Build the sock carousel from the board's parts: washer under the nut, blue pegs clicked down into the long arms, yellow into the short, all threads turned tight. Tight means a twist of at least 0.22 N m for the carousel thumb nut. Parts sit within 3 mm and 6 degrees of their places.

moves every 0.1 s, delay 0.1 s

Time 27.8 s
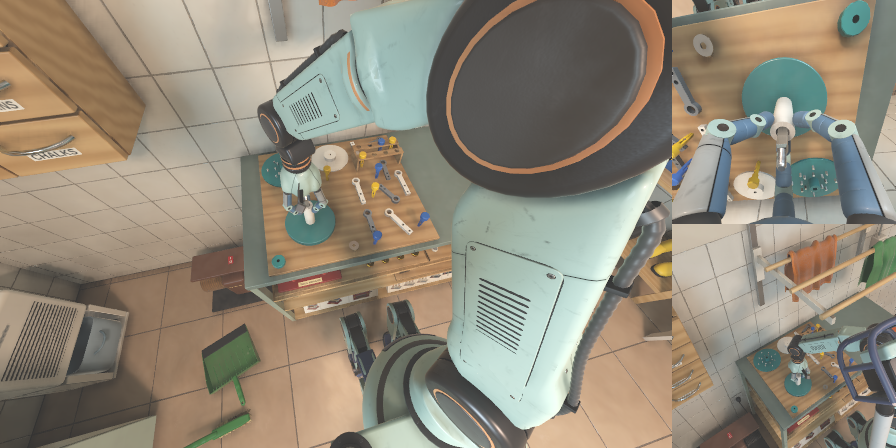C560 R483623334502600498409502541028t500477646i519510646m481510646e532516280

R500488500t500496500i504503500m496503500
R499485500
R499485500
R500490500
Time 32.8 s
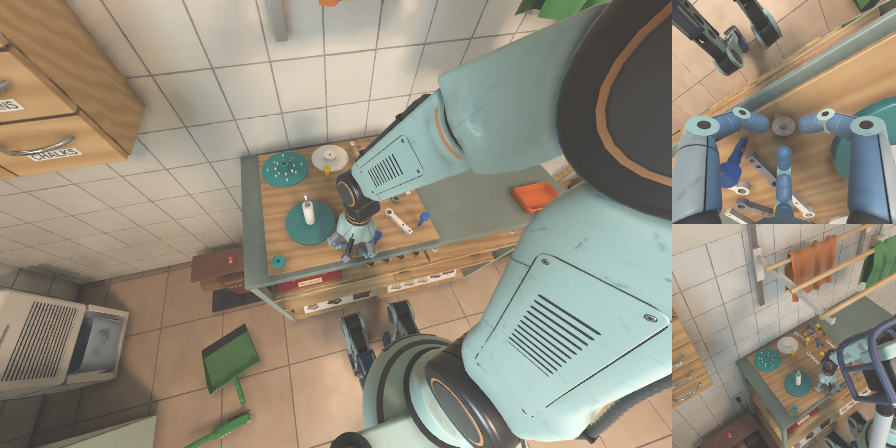C560 R515643315500600500432500573037t500474633i522513633m477513632e542511273

R500503500
hold
hold
hold
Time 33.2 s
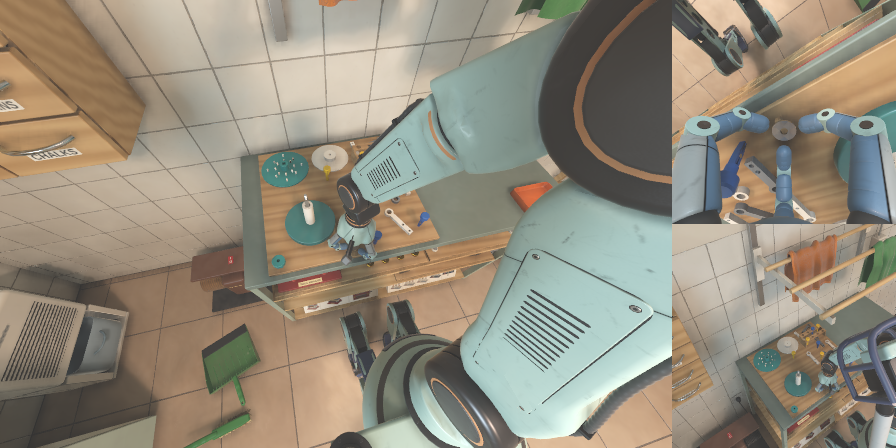C560 R515644315500600500432500573037t500474633i522513633m477513632e542511273

R500501500t500505500i496497500m504498500
hold
R500501500i496497500m504498500
Rt500503500i495498500m504498500
Rt500503500i495498500m504498500
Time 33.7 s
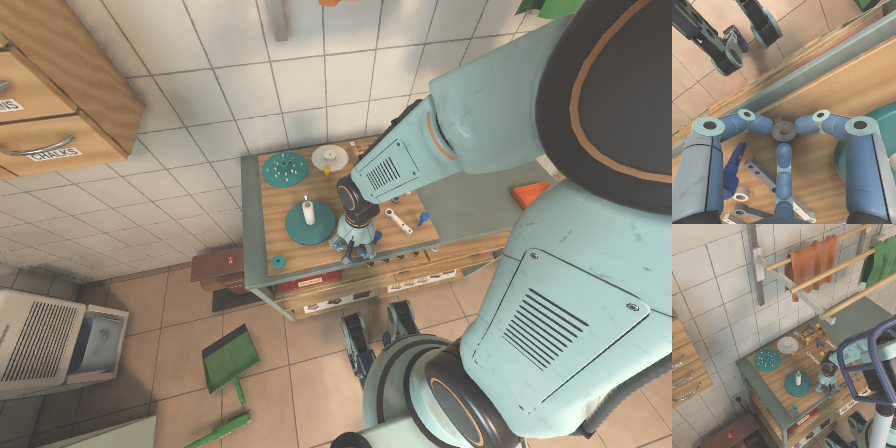C560 R515645315500600500432500573026t500479633i518510633m481511632e542511273

Rt500503500i495498500m504497500
Rt500504500i496497500m504497500
Rt500499500i500499500m500499500
Rt500501498i497498497m503498497
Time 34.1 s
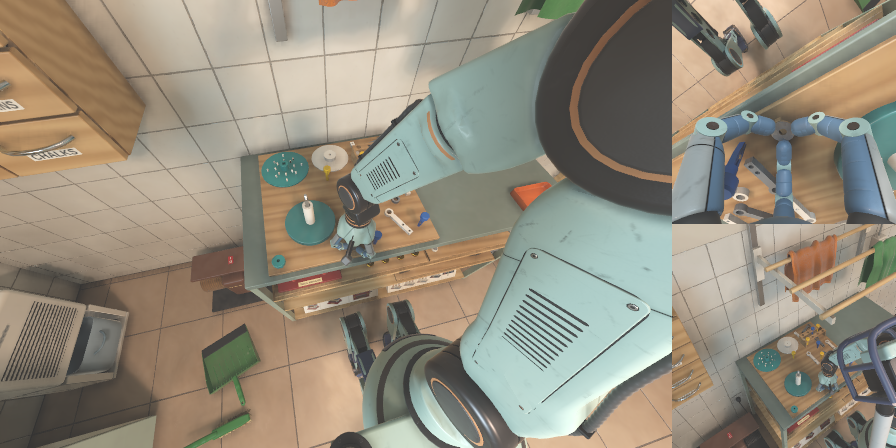C560 R515644315500600500432500573021t500481634i515509634m484509634e542511273

R500499500t500503497i495497496m505497496
R500492500m505498497
R500484502
R498474511
